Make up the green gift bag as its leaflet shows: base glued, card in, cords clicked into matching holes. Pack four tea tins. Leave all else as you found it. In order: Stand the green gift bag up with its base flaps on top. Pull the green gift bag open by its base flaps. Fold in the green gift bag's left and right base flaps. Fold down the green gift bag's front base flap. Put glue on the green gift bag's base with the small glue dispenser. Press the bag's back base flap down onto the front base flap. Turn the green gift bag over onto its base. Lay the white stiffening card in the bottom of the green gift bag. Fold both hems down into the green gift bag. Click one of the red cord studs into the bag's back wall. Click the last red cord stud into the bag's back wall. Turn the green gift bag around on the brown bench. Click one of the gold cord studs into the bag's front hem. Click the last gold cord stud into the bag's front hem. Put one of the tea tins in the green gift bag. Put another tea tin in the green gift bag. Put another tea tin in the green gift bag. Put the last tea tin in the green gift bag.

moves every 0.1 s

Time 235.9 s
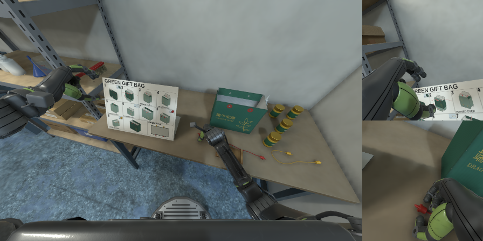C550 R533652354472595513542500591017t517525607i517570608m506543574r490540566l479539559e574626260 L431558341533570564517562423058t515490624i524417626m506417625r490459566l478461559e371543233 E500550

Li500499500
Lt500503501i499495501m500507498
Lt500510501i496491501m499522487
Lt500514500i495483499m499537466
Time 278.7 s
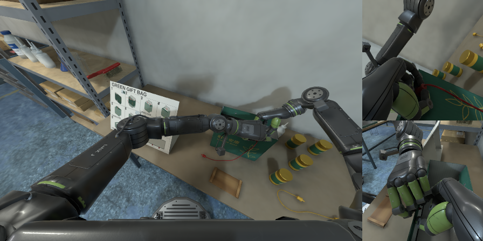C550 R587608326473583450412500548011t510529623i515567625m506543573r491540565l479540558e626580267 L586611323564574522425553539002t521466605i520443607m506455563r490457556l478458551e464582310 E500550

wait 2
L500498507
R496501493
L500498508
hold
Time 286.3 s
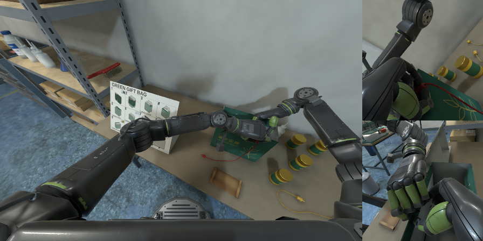C550 R586608326471573438410500543015t513525624i515567625m507543574r490540566l479539560e622582273 L586612321562577512426554540002t523465605i518443608m506455562r490457556l478458551e466584308 E500550

hold
Rt505501500
Rt506501500i501501501
hold
L499499505
Rt507502501
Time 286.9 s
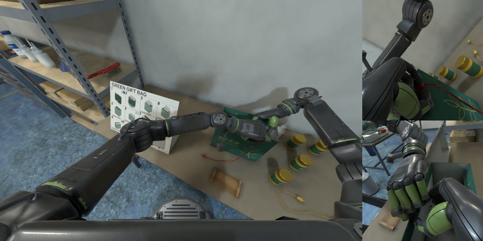C550 R586608326470573438410500543015t513525624i515567626m507543574r490540566l479539560e622582273 L586612322562577512426553540002t523465605i518443608m506455562r490457556l478458551e466584308 E500550

R497500495 L500499506
R497500494
Rt508502500i502502500
hold
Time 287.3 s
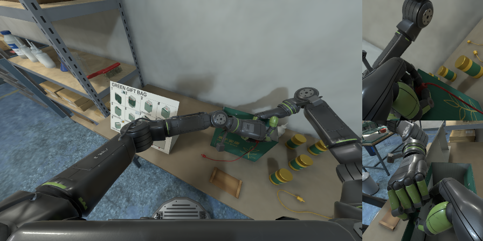C550 R586608326470573438410500543014t513526624i515568625m507543574r490540566l479539560e622582273 L586612322562577512426553541002t524466605i518443608m506455562r490457556l478458551e466584308 E500550

Rt509501500
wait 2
Rt509501500 L500498507502499499500
L500498507504500498500e503499500
Rt510501500 L499498507504500498500e502498501
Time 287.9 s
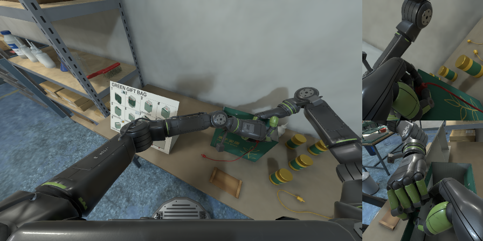C550 R586608326471573438410500543015t514526624i515568625m507543574r490540566l479539560e622582273 L586611322563576514427553542002t524465605i518443608m506455562r490457556l478458551e466584309 E500550

Ri501501501 L499499507504499498500t495492497e502499500
R496499494 L500498507503499498500
L500498507502499499500
R496500494t510501500
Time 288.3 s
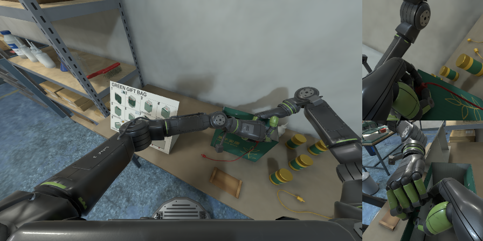C550 R586608326471573438410500543015t514526624i515568626m507543574r490540566l479539560e622582273 L586611322565574516428553545002t524465605i518443608m506455562r490457556l478458551e465584309 E500550

hold
hold
L500499508
Rt511501500
R496500493i500501500
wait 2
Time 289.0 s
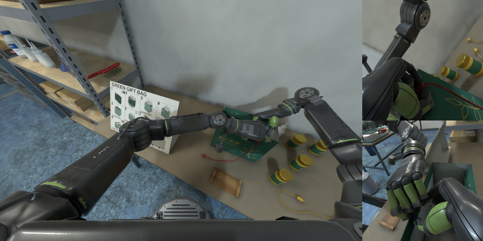C550 R586608325470573438410500543015t514526624i515568625m507543574r490540566l479539560e622582273 L586611322565574516428553545002t524465605i518443608m506455562r490457556l478458551e465584309 E500550

Rt512501500
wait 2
L500499509502500499500
Rt513501500i501502501 L500499509503502499500e508502497
L500499509503503499500e508500498
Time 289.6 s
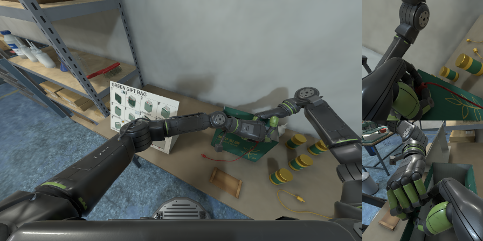C550 R586608326470573438410500543015t514526624i515567625m507543574r490540566l479539560e622582273 L586611322566574516429553547001t524465605i518443608m506455562r490457556l478458551e466584308 E500550

Rt513501499 L500499509503503498500e508500498
Le507501498
L500499509501500500500
hold
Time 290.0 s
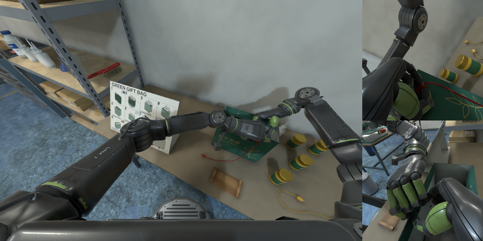C550 R586608326470573439410500544015t516525624i515567625m507543574r490540566l479539560e622582273 L586611322567573514432553551001t524465605i518443608m506455562r490457556l478458551e466584308 E500550

Ri502503500
Rt510502500
hold
R495500493i502503501
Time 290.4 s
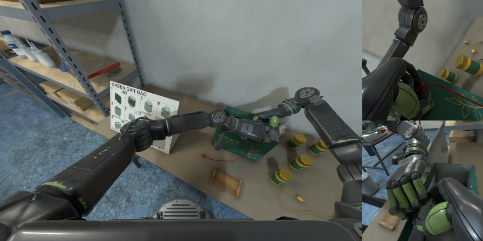C550 R586608326470573438410500544015t517526624i515568625m507543574r490540566l479539560e622582273 L586611322567573514432553551001t524465605i518443608m506455562r490457556l478458551e466584308 E500550

R496500496t509502500 L499499506
R498500499 L498499504
R499500501t507502500 L497499501
R500500502 L497499499
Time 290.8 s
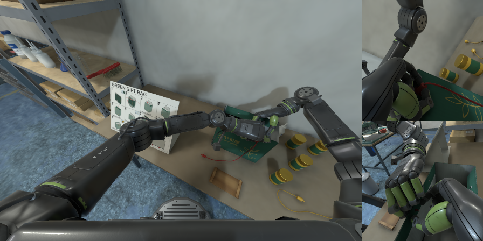C550 R586608327470572438410500543014t521527624i516569625m507543574r490540566l479539560e621582275 L585611322567573515432553551001t523465605i518443608m506455562r490457556l478458551e465584309 E500550

Rt503501501 L498499498
Rt502500501
R499498499t500499501i500500501 Lt498495498i501507495l500500499
Rt499499500i500499501 Lt498498499i501505497
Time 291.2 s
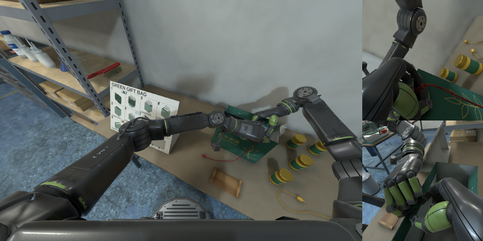C550 R587608327471572437410500543015t523527625i517570626m507543574r490540566l479539560e621582275 L585611321567573515432552551002t521465606i518442609m506455562r490457556l478458551e465584309 E500550

Rt498499500i499498500
Rt494499499 Lt499497499i501505497m500500501l500500501
Rt493499499i499498499
Ri499499499
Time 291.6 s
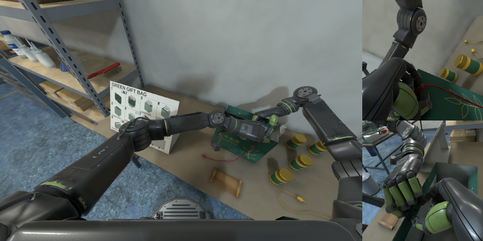C550 R587608327470572437410500543015t518526625i516568626m507543574r490540566l479539560e621582275 L585611322567573515432552551003t520466606i518442609m506455563r490457556l478458551e465584309 E500550

Rt497500500
R500499500
R500499501e500496503
R500499502e501493504
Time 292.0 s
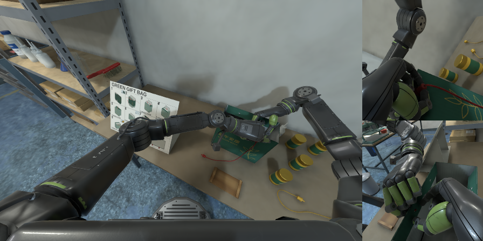C550 R587608328471572437410500543014t515526624i515567625m507543574r490540566l479539560e621581276 L585611322567573515432552551003t520466606i518442609m506455563r490457556l478458551e465584309 E500550

R501498502e501493503
hold
hold
hold
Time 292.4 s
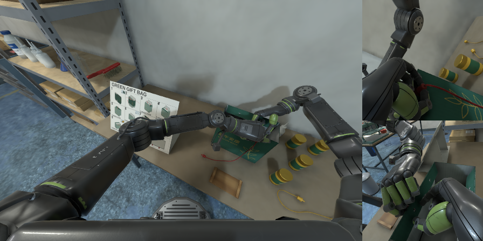C550 R587608328471572437410500543014t515526625i515567625m507543574r490540566l479539560e621579276 L585611322567573515432552551003t520466606i518442609m506455563r490457556l478458551e465584309 E500550

hold
hold
R498499498 L499499499
R498499497 L499500499
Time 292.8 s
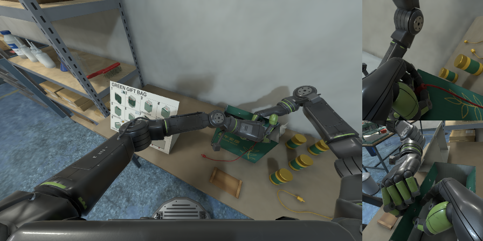C550 R587608328471572437410500543014t515526625i515567625m507543574r490540566l479539560e622579276 L585612322567573515432552551003t520466606i518442609m506455563r490457556l478458551e465584309 E500550

R497499496 L499501499
R497499496
R497499496
R497498496i500501501
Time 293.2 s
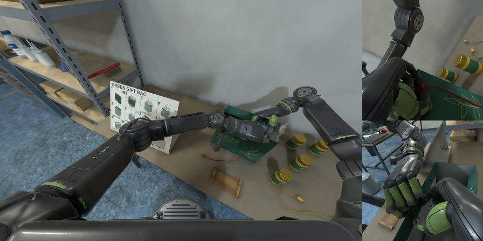C550 R586608327471572437410500543014t515526625i515567625m507543574r490540566l479539560e622579275 L585612322567573515432552551003t520466606i518442609m506455563r490457556l478458551e465585308 E500550

R498498497
L499499499t500496498
Ri500501500 Lt500495498i501506497
Lt500494498i501507496l501500500
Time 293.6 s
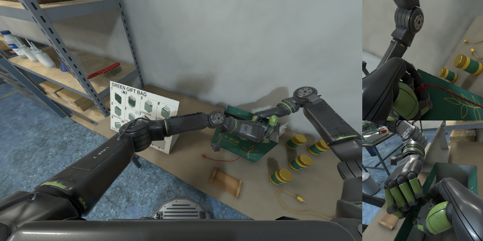C550 R586608327470572437410500543015t515526625i515568626m507543574r490540566l479539560e622579275 L585612322567573516431552551003t521466605i518442609m506455563r490457556l478458551e465584309 E500550

Lt500495498i501506496m500500499
Ri500501500 Lt499497499i501504497
hold
R499499499 Lm500500501
